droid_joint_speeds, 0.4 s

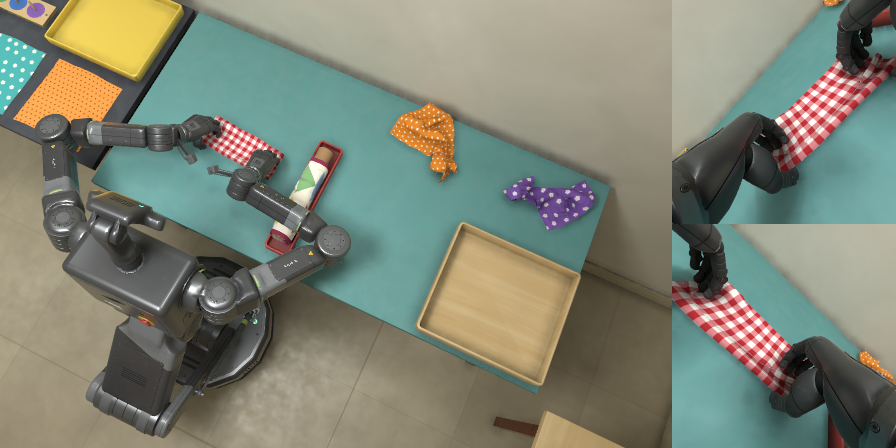R joints 83 38 -83 123 36 -86 79, 490 -86 19, 10 1 -100, 99 9 10, 40, tips 15 19 124, 21 74 125, 4 74 125, -13 75 122, -28 77 109. L joints 79 46 -78 120 42 -70 58, 510 108 19, 10 -4 -99, -94 33 -10, 40, tips 15 -19 124, 21 -74 125, 4 -75 125, -13 -75 122, -28 -77 110. Torso joints 186. Base. Camera -3 -558 1626, 26 11 -96, 42 -91 1

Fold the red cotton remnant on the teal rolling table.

[-0.02, 0.00, -0.01, -0.01, -0.02, 0.01, 0.00, 0.57, 0.000, 0.000, 0.000, 0.000, 0.000, 0.000, 0.000, 0.000, 0.000, 0.000, 0.000, 0.000, 0.000, 0.000, 0.000, -0.01, -0.01, -0.01, -0.02, -0.01, 0.01, 0.00, 0.58, 0.000, 0.000, 0.000, 0.000, 0.000, 0.000, 0.000, 0.000, 0.000, 0.000, 0.000, 0.000, 0.000, 0.000, 0.000, 0.000, 0.000, 0.000, 0.000]
